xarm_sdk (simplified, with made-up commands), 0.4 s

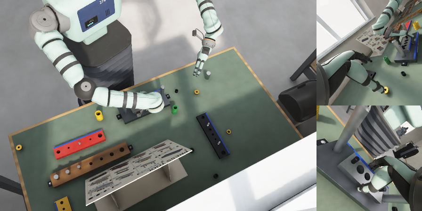R 436 -41 37, 1 4 -100, -96 29 0, 50, tips 14 6 105, 20 69 105, 6 69 105. L 515 232 163, 9 -36 -93, -55 76 -35, 80, tips 13 8 104, 20 -84 105, 5 -86 105. Base. Camera 896 -439 1229, -30 33 -89, 68 73 4
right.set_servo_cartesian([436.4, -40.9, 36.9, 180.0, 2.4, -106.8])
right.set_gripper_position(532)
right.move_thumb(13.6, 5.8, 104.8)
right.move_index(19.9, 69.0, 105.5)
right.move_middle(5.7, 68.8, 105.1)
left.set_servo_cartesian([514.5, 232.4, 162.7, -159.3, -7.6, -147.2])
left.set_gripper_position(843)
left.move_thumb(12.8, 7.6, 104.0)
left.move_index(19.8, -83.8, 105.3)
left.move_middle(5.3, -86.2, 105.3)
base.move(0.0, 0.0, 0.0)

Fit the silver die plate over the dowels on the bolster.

right.set_servo_cartesian([436.0, -40.9, 36.9, 179.9, 2.4, -106.7])
right.set_gripper_position(590)
right.move_thumb(13.6, 3.1, 104.7)
right.move_index(20.3, 72.9, 105.5)
right.move_middle(5.6, 72.3, 105.3)
left.set_servo_cartesian([514.5, 232.6, 162.5, -159.3, -7.6, -147.2])
left.set_gripper_position(445)
left.move_thumb(12.9, -12.3, 104.6)
left.move_index(19.8, -62.8, 105.3)
left.move_middle(5.3, -66.1, 105.3)
